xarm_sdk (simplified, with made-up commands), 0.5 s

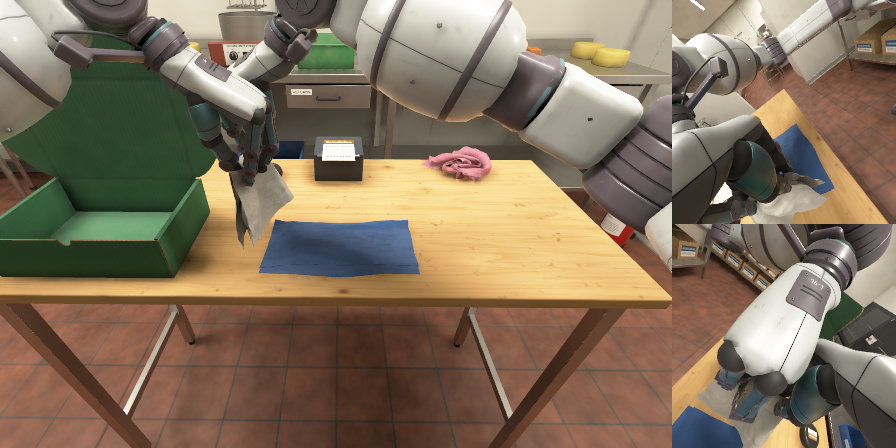R 790 143 177, 13 0 -99, 15 99 2, 0, tips 22 45 154, 30 62 155, 5 60 153. L 705 137 177, 8 -1 -100, 0 100 -1, 0, tips 18 -47 153, 30 -63 155, 5 -63 154. Base. Head 0 37. Camera 262 0 414, 80 0 -61, 0 -100 0
right.set_servo_cartesian([789.7, 143.3, 177.3, 178.7, 7.3, 171.2])
right.set_gripper_position(0)
right.move_thumb(21.9, 45.1, 154.1)
right.move_index(29.7, 62.4, 154.8)
right.move_middle(4.8, 60.0, 153.2)
left.set_servo_cartesian([704.7, 137.3, 177.2, -179.6, 4.8, -180.0])
left.set_gripper_position(0)
left.move_thumb(17.9, -46.6, 153.5)
left.move_index(29.9, -62.9, 155.0)
left.move_middle(5.5, -63.5, 154.3)
base.move(0.0, 0.0, 0.0)
head.move(0.0, 37.2)

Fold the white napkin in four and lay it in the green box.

right.set_servo_cartesian([789.4, 229.9, 168.7, 178.5, 7.6, 171.1])
right.move_thumb(25.8, 82.4, 138.4)
right.move_index(28.3, 38.7, 144.0)
right.move_middle(6.3, 52.3, 148.9)
left.set_servo_cartesian([705.4, 223.6, 168.8, -179.9, 4.7, -180.0])
left.move_thumb(25.0, -82.7, 137.9)
left.move_index(28.2, -39.0, 144.2)
left.move_middle(6.7, -52.4, 148.6)
